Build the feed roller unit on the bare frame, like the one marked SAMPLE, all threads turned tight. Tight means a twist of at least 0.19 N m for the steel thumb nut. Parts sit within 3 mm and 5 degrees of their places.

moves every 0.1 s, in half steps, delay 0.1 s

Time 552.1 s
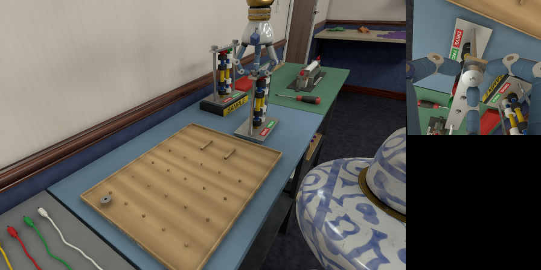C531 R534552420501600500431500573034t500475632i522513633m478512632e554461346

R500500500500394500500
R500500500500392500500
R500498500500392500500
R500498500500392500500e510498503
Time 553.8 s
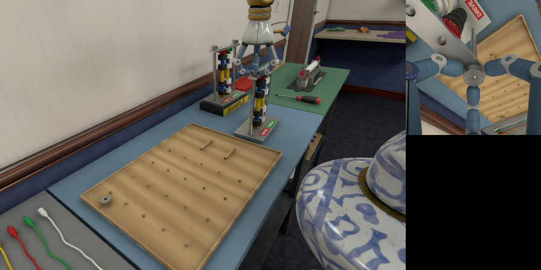C531 R534552420500600500476500403027t500479632i519511633m480511632e563459350

Ri495497500m504498500
Rt500503500i500500499m504498500
Rt500503497i493496495m506497496
Rt500508494i486492490m512493491
Ri486492490m512493490
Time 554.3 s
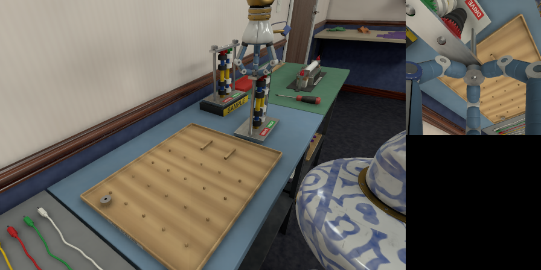C531 R534552420500600500476500403020t500482632i516509633m484509632e563459350

Rm512493492
R500500500500524500500
R500500500500566500500
R500500500500596500500m511494492
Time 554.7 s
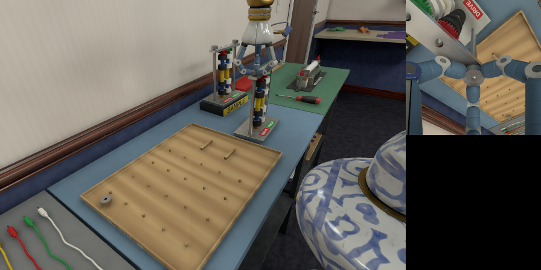C531 R534552420500600500463500407020t500482631i516509632m485509632e562459350

R500500500500606500500t500509495i485492490m513493491
R500500500500608500500t500510494i483491488m514492490
R500500500500608500500t500511493i482490486m516491488e480504490
R500500500500608500500
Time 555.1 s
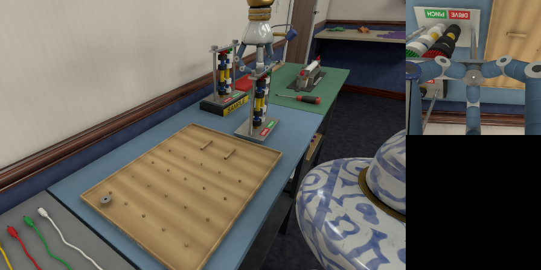C531 R534552420500600500408500461020t500482632i516509632m485509632e560460349

R500500500502608499500
R500502500502606499500
R500502500500606500500
R500502500500608500500
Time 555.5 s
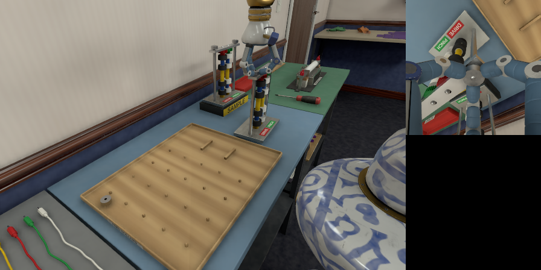C531 R534552420501600500408500540020t500482632i516509632m485509632e556460347

R500502500500608500500
R500502500500608500500
R500502500502606499500e475506489
R500502500502606499500
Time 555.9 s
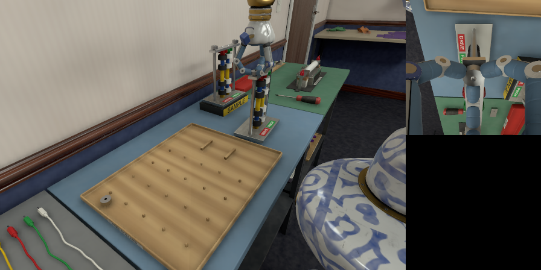C531 R534552420500600500466500594020t500482632i516508632m485509632e552461346

R500504500502608499500
R500504500500608500500
R500504500500608500500
R500504500499606498500e466516490
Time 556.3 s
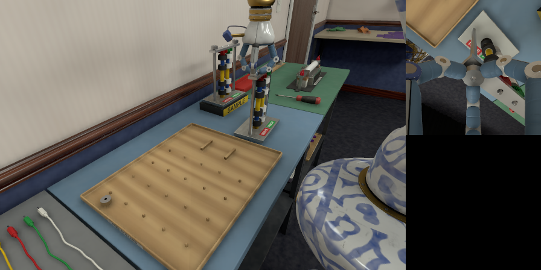C531 R534552420500600500544500590020t500482631i516508632m485509632e547463344

R498504501500608497500
R498504501500592497500
R498504501502564499500
R500504503500536500500
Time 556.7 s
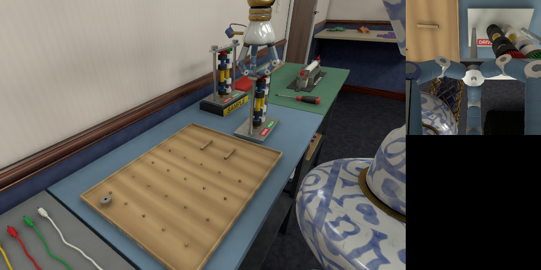C531 R534552420500600500592500539020t500482632i517507632m486510632e541466342

R500504503500514500500
hold
Ri481492487m514489488
hold
R500504503499518498500
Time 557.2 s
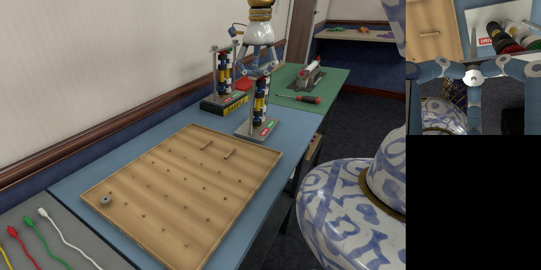C531 R534552420500600501596500530020t500482632i517507632m486510631e540466342

R501504502499552498500
R500504500500564500500
R501504502500552500500i480493487m513488488
R501504502499532498500
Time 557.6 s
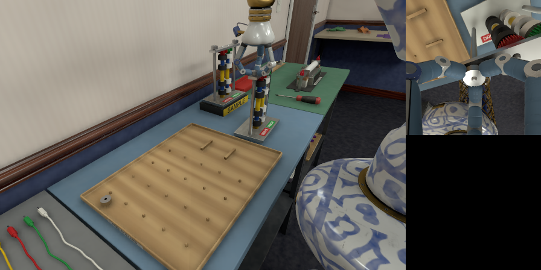C531 R534552420500600501600500501019t500482631i517506632m487511631e537468341

R500502500499514498500i480497488m511485489
R500502500
Rt500511493i480499489m511484489
hold
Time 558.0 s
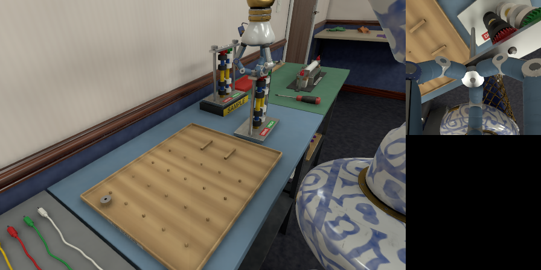C531 R534552420501600500599499486018t500482631i516503631m487512631e536469341

Rt500506497i491498495m507493495
R499502498501496502500t500499500i500499500m501500500
R499502498501488502500i501500500m499500500
R500502500500478500500t500498500i501501500m498500500
R500502500500456500500t500498500i501502500m498500500
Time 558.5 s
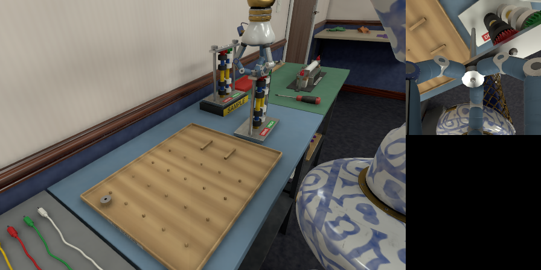C531 R534552420500600500600500492022t500481632i518503632m486513631e536469341

R500502500500428500500t500497500i501502500m498501500
R502500499500410500500t500495500i505506500m494502500e524486505
R500498500500404500500t500496501i505507500m493501501
R499498498500402500500i504507501m495500501
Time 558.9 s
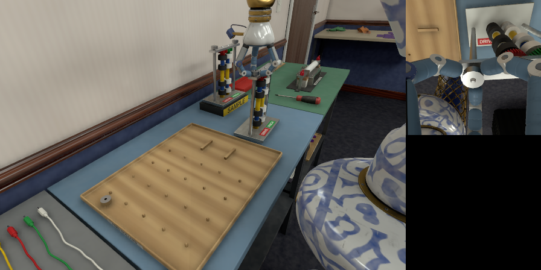C531 R534553420501600500589499546030t500476632i521508632m481514631e540466342

R500498500498404501500i501503501m498499501
R500498500498404501500i499501500
R498498501501404502500i499500500
R500498500501404502500
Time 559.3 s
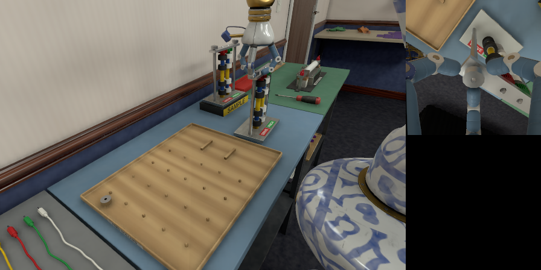C531 R534553420501600500544500590035t500475633i523513633m478513632e546463344

R500498500498404501500
R500498500500416500500
R500498500500440500500
R500500500500466500500
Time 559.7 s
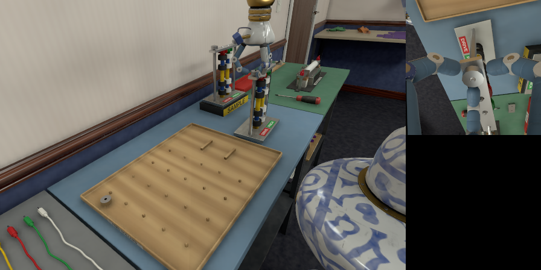C531 R534552420500600501472499596035t500475633i522513632m478513632e552461345

hold
R500500500500498500500
hold
hold
Rt500505500i496498500m504497500
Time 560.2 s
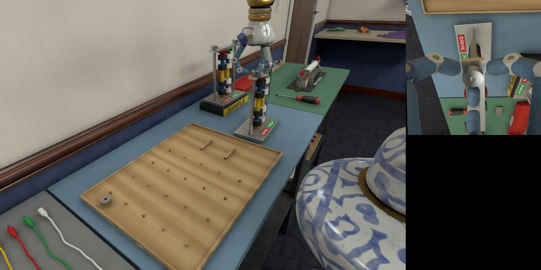C531 R534552420500600501462500593035t500475633i522513632m478513632e552461346

hold
Rt500504500i496498500m504497500
Rt500503500i496498500m504498500
Rt500503500i496498500m504498500
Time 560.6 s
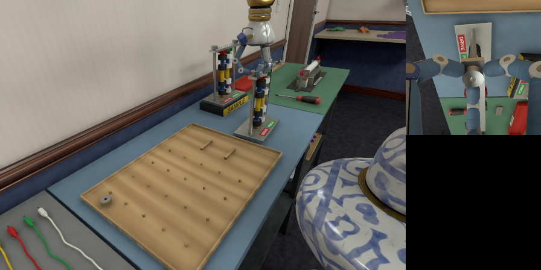C531 R534552420500600501463500593026t500479633i519511632m481510633e552461346

Rt500503500i496498500m501500500
Rt500498500i498499500
Rt500505496i492496494m509495494
Rt500510493i486492489m516491489
Rt500511493i485491489m516491489
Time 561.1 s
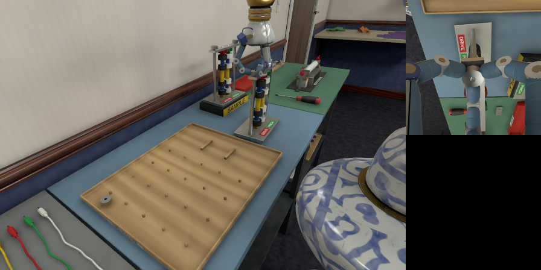C531 R534552420500600501463500593021t500481632i515509632m483510633e552461346

R500498500500518500500i486492490e489504495
R500498500500552500500
R500498500500558500500m513490490
R499498498500532500500t500511493i483493488m514488488
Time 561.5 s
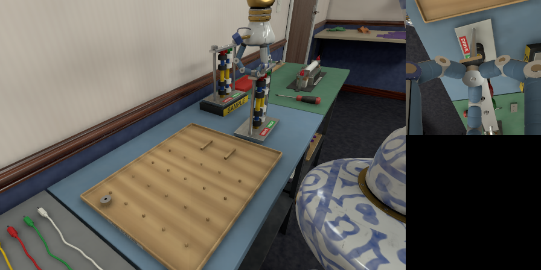C531 R534553420500600500485500599019t500482632i516506632m487511632e550462345

Rt500513492i480493486m515487487
Rt500514491i478493484m516486485
hold
R498498501500518500500i477493484m516485485
R498500501500550500500
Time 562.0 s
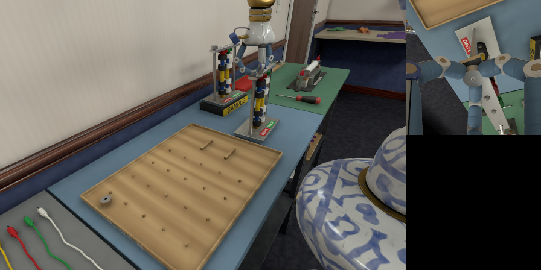C531 R534553420500600500493500600019t500482631i517506632m487510631e550462345

R498500501500564500500
R500500500502554499500i478496485m515484485
R502498499502534499500t500512492i480500487m513483487
R502498499500514500500t500514491i478500486m514481485
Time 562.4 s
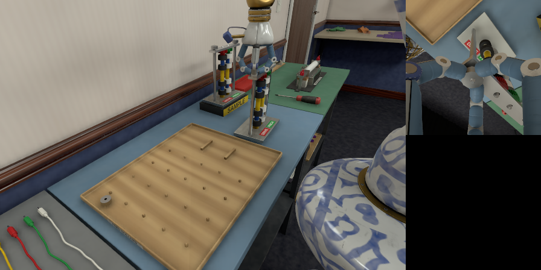C531 R534553420500600500530500595017t500483631i516502631m488513631e547463344

Ri477501486m513479485
hold
Ri477502485
R503500500500522500500m512478484
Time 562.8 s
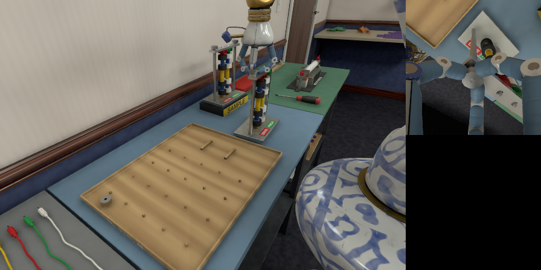C531 R533553420500600500535500594017t500483631i516502631m489513631e547463344

R503500500500558500500
R503502500500562500500i476503485m512477484
R502502499500534500500
Ri476505486m511476484
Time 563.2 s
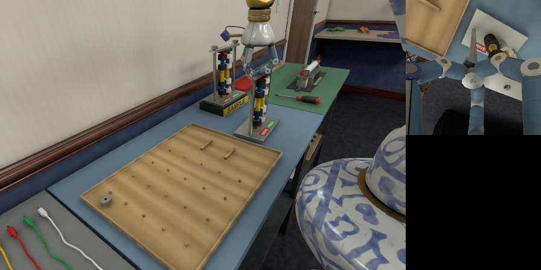C531 R533553420500600500563500578017t500483631i515501630m489513631e545464344

hold
Ri476506486m511475484
Rt500507496i487500493m509488492
Rt500499500i500499500m501500500
Ri500501500m499500500
Rt500499500i500502500
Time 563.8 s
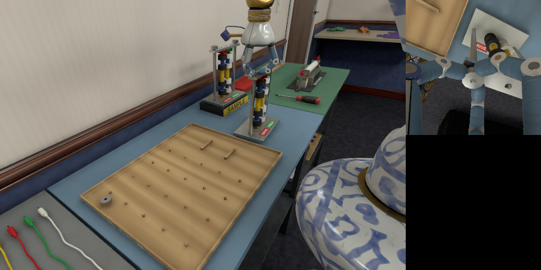C531 R534553420501600500564500577019t500482631i517500630m489514631e545464344

Rt500498500i500503500m498500500
Rt500497500i501503500m497500500
R501500502t500492502i507508501m491501501
Rt500494501i507509501m491500501
Ri504510502m493499501
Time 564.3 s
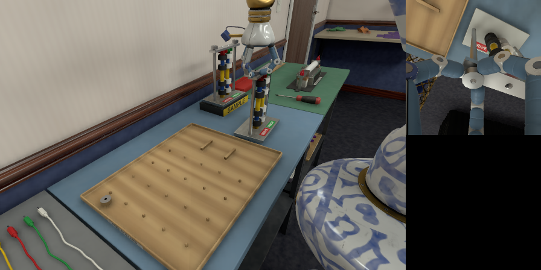C531 R534553420501600500564500576025t500479631i519503631m486515631e545464344

Ri500506501
Ri499502501m499499500
Ri499500500
R499488498
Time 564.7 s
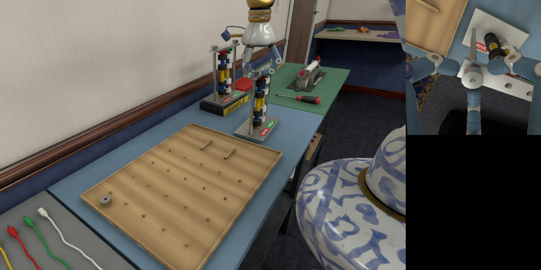C531 R534553420500600500564500576037t500474632i524513632m478514632e545464344

R495466496
R482458486500494500500
R461472471500484500500e501490474
R451488464500474500500e498494474
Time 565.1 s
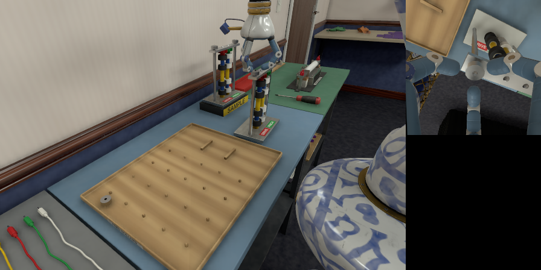C531 R532547419500600500563500578037t500474632i523513633m478514632e546463342

R454498467500466500500e500494480
R461500471500464500500
R461502471498464501500
R460506470498462501500
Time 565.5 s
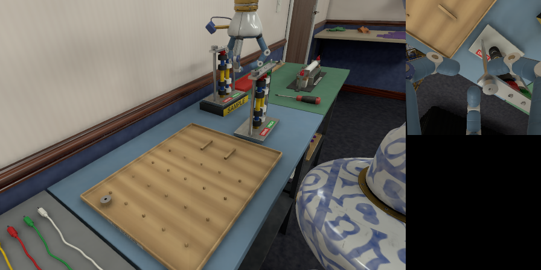C531 R522546412500600501544499590037t500474632i523513633m478514632e546461337

R459506471500462500500
R460508472500462500500
R461508471500462500500
R461510471498462501500
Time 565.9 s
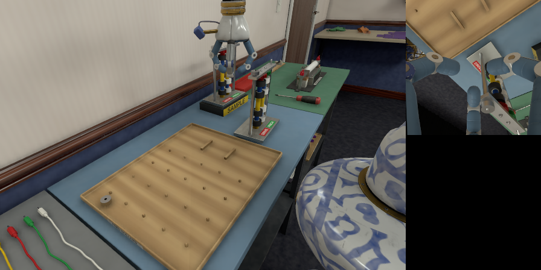C531 R514547407500600501520499598037t500474632i523513633m478514632e546461335

R461510471498464501500
R461512471500464500500
R461512471500462500500
R461512471498462501500
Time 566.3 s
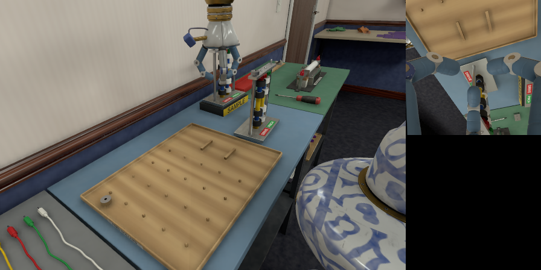C531 R505549401500600500492500600037t500474632i523513633m478514632e545461334

R460514472498462501500
R460514472501462502500
R461514471501464502500
R464514472498464501500
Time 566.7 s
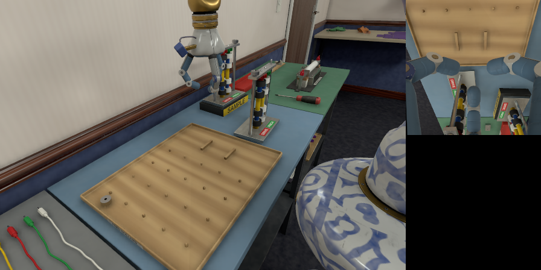C531 R495553394500600500460500592037t500474632i523513633m478514632e542462333

R464516474498462501500
R463518473500462500500
R461516471500462500500
R463516473500464500500
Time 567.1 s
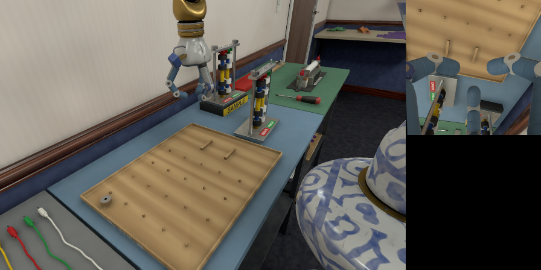C531 R487556388500600500436500577037t500474632i523513633m478514632e539464332

R464518474498464501500
R463518473498462501500e481514494
R463520473501462502500
R464520474501462502500
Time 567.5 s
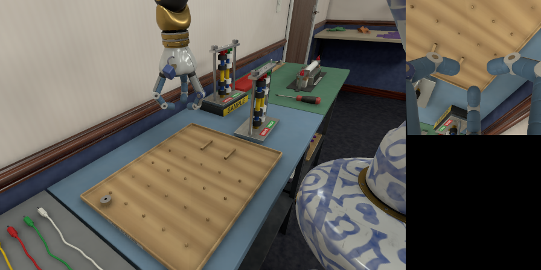C531 R480560383500600500419500559037t500474632i523513633m478514632e535467332

R464520474498464501500
R464520474498464501500
R463520473500462500500
R465520473500462500500
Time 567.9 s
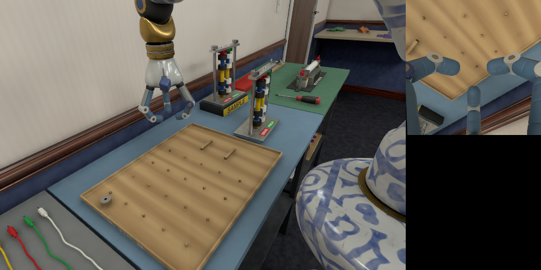C531 R471565376500600500405500531037t500474632i523513633m478514632e531470332

R465522473498462501500
R464522474500462503500
R464522474501464502500
R464522474500464500500
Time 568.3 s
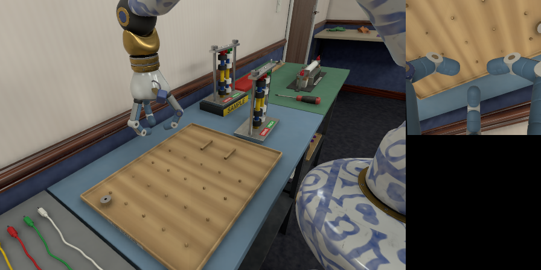C531 R464569371500600500400500506037t500474632i523513633m478514632e527474332

R464524474500462500500
R464524474498462501500
R465524473498464501500
R467524475501462502500
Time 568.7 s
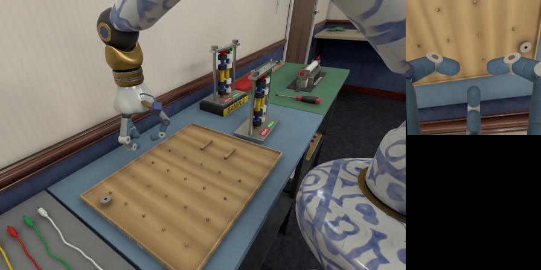C531 R455575365501600500403500474037t500474632i523513633m478514632e522479333

R467524475501462502500
R467524475498464501500
R465526476498464501500
R466526478501462502500
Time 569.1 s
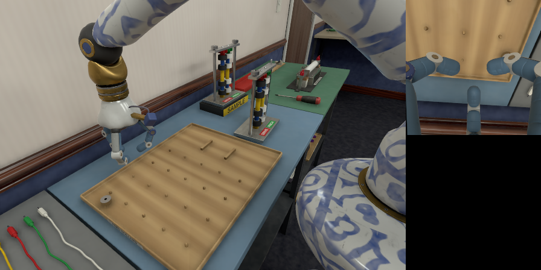C531 R447580360501600500415500448037t500474632i523513633m478514632e517485333

R467526475501462502500
R465528473498464501500
R463534473498468501500
R461536474501476502500
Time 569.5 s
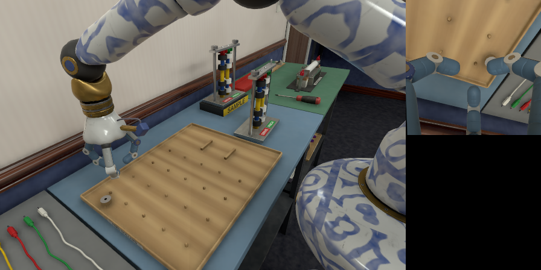C531 R439586354501600500433500426037t500474632i523513633m478514632e512493333

R465538476501488502500
R477530482
R491514492
hold
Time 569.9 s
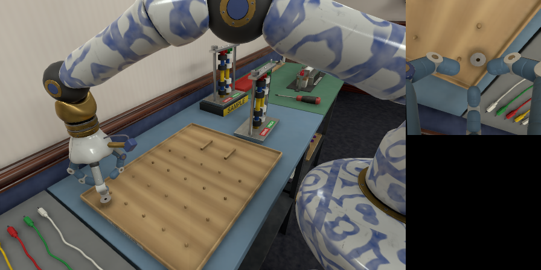C531 R433594350500600500441500419037t500474632i523513633m478514632e507503332

R500498500
hold
hold
R500524500
R500548500
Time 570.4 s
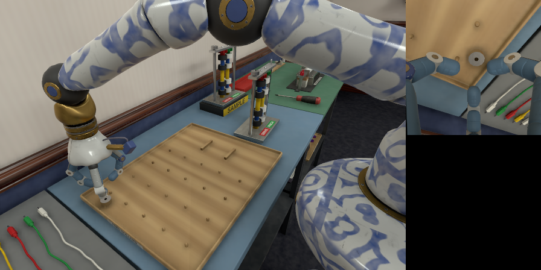C531 R432594349500600500441500419037t500474632i523513633m478514632e506503332

R500558500
R501550502
R501530502
R500510500
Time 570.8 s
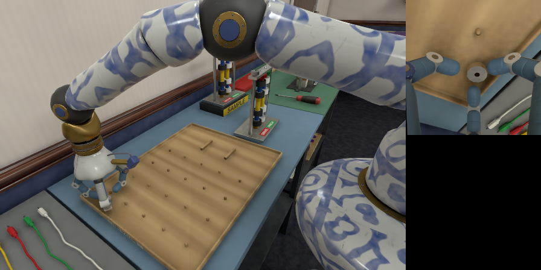C531 R432604349500600500441500419037t500474632i523513633m478514632e504509333

hold
hold
Rt500503500i497499500m502498500
Rt500505500i496498500m504497500
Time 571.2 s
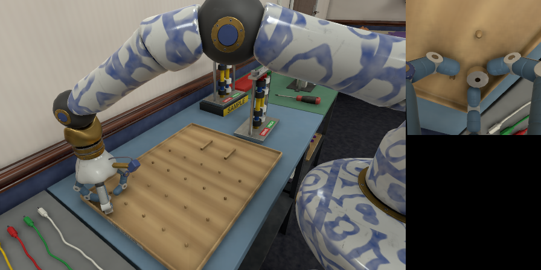C531 R432607349500600500441500419036t500474632i523513633m478514632e504509333

Ri496498500
Rt500503500i496498500m504497500
Rt500503500i496498500m504497500
Rt500503500i498499500m504498500
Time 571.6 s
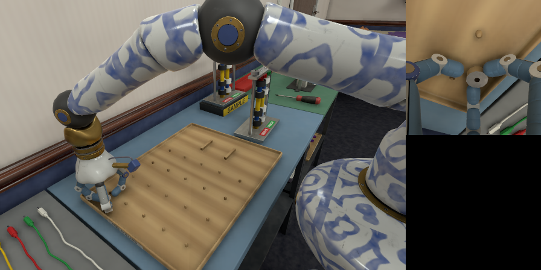C531 R432607349500600500441500419027t500478632i519511633m481511632e504509333

Rt500503500i500501500m500501500
Rt500504500
Rt500504500
Rt500504500
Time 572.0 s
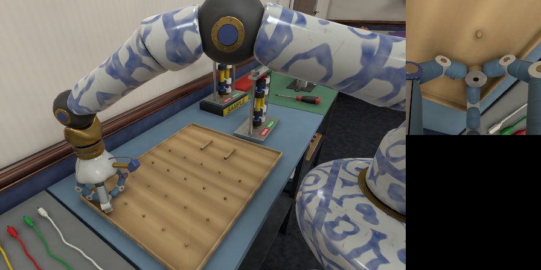C531 R432607349500600500441500419023t500483633i519511633m482510633e504509333

Rt500500499i498498499m502499499
Rt500501498i494496497m506496497
Rt500503497i491494495m509494495
Rt500505496i491495494m509495494
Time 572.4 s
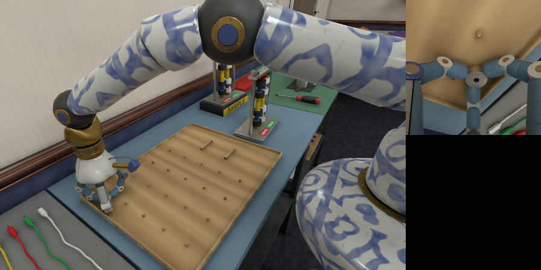C531 R432607349500600500441500419021t500484632i517510632m483510632e504509333

R501496502t500505497i492496495
R505478504m508496495e504484495
R513456511e512464496
R533442528
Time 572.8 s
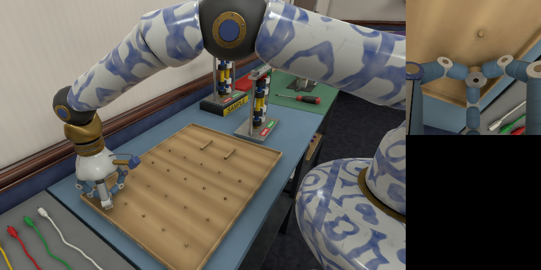C531 R433604350500600500441500419019t500485631i517509632m484509632e505508332

R554436547499498498500
R565434554
R567434557500496500500
R569438561
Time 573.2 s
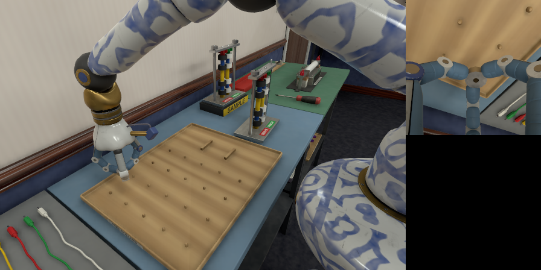C531 R442592358500600500442499419019t500485631i517509632m484509632e512493336

R572440561500496497500
R572442561
R571444562500498497500
R571448562500496500500
